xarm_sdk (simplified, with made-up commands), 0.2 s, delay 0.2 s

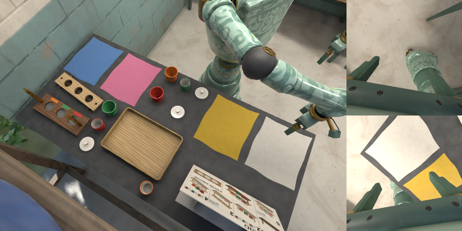R 545 -111 255, 0 0 -100, 0 -100 0, 110. L 343 334 185, 0 0 -100, 0 -100 0, 110. Base. Camera 542 -681 1035, -35 18 -92, 50 87 -2
right.set_servo_cartesian([545.1, -110.8, 255.1, 179.9, 0.1, 0.0])
right.set_gripper_position(850)
left.set_servo_cartesian([342.7, 333.5, 185.0, 179.9, 0.1, 0.1])
left.set_gripper_position(850)
base.move(0.0, 0.0, 0.0)

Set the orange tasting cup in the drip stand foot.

right.set_servo_cartesian([544.5, -111.5, 244.6, 180.0, 0.0, 0.0])
left.set_servo_cartesian([343.0, 332.5, 176.1, 180.0, 0.0, 0.1])
base.move(-0.2, -0.3, 0.0)
